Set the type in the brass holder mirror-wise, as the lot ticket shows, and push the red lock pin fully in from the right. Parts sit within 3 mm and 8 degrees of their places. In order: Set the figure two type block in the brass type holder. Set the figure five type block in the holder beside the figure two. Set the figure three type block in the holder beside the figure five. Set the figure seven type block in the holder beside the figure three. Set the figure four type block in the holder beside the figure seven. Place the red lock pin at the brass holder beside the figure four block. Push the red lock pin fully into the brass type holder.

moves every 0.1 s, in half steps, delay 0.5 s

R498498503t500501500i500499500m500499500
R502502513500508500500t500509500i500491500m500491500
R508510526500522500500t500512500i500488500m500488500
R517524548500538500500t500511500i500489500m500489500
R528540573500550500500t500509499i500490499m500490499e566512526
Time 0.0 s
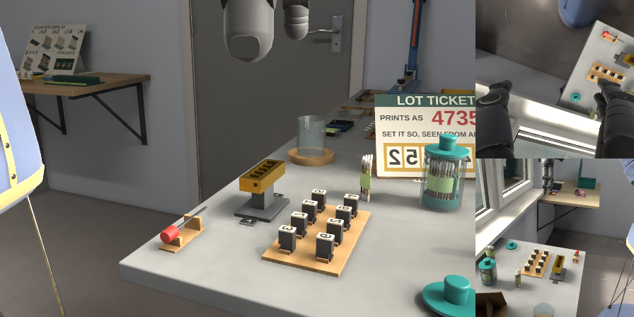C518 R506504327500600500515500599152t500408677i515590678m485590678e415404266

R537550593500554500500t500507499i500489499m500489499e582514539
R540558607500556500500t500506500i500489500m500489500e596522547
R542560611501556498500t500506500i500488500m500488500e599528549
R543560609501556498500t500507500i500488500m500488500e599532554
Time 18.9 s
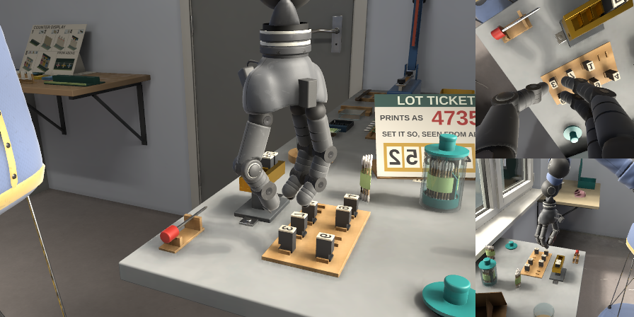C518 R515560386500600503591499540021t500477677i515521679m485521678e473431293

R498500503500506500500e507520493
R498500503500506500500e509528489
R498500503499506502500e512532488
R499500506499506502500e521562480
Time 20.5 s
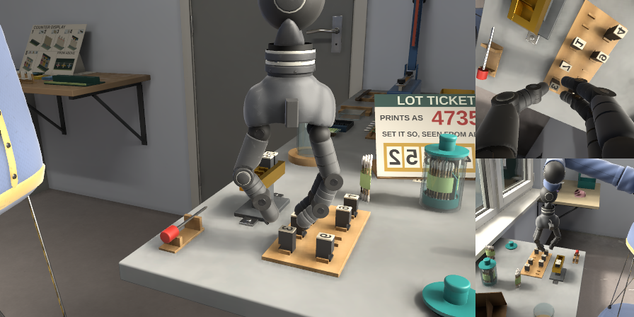C518 R516564386499600500600501498021t500477677i515521679m485521678e483465285

R499518502500502500500t500505500i500495500m500495500e502526492
R497508501t500503499i500497499m500497499e501522494
Rt500503500i500496500m500496500
R499498502t500503499i500497499m500497499
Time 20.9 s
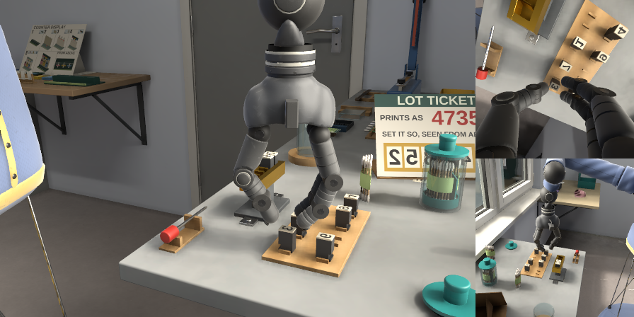C518 R516566386499600500600501498021t500477677i515521679m485521678e484467285

Rt500506498i500495498m500495498
Rt500509496i500494497m500493497
R499496502t500508497i500495498
R499490502m500492497
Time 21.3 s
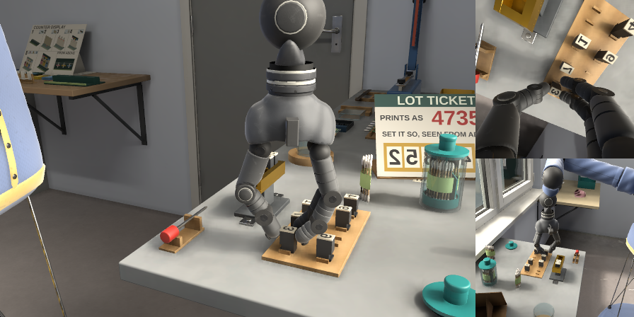C518 R516570385499600500600501497016t500480677i515518678m485519678e484470285

R498480503
R498468503e492474498
R498460503500496500500m500491497e488458500
R495456504499478497500e480424506
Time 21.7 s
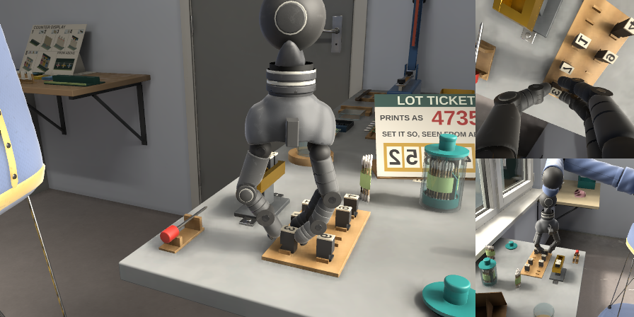C518 R516570386499600500600501497011t500483676i515514676m485518678e484470285

R493456503498454499500e471396513
R493452503500428500500e470410510
R494452506500412500500e477444502
R494456510500404500500e487462506
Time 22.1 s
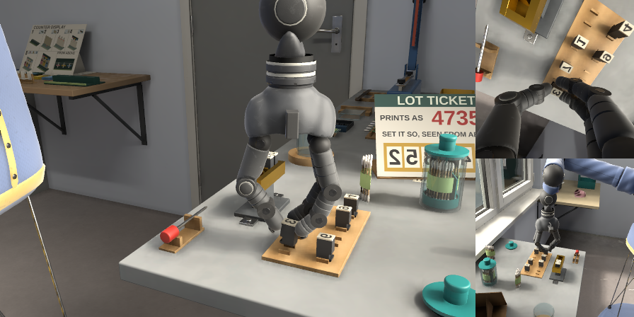C518 R516566386499600500600501497009t500484675i515511676m485519678e484467285

R492460521500404500500e492466514
R493468531500404500500e498470522
R490478539499404502500e505476529
R491490541499404502500e509480531
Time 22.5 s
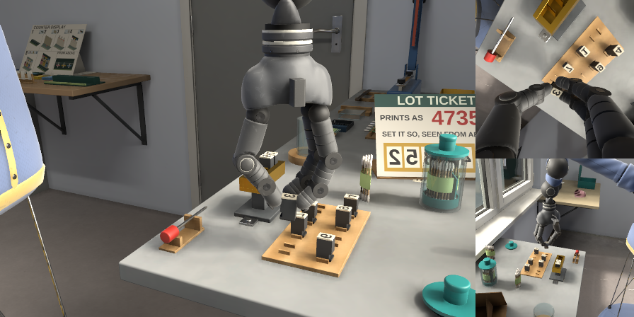C518 R515556386500600500593500537008t500484675i515511676m485519678e477446288

R493496542500404500500e509484531
R493498542500402500500e511486532
R493498542500404500500e511486532
R494500543500404500500e510484534
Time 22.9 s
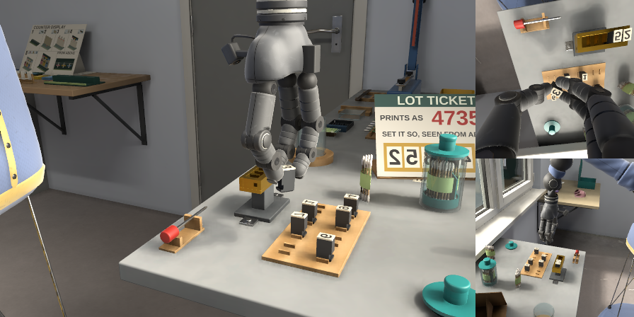C518 R514549390501600500553500585008t500484675i515511676m485519678e476440291

R495500542501404498500e509484536
R496498545501402498500e507484537
R496498545500404500500e508484540
R496500545500410500500e508486540
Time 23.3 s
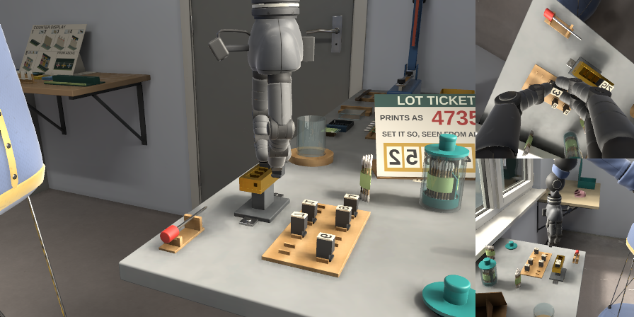C518 R512548399500600500475500597008t500484675i515511676m485519678e479434301

R497498543500418500500e507486537
R498498538501436498500e506490532
R495500535501456498500
R493508524500478500500
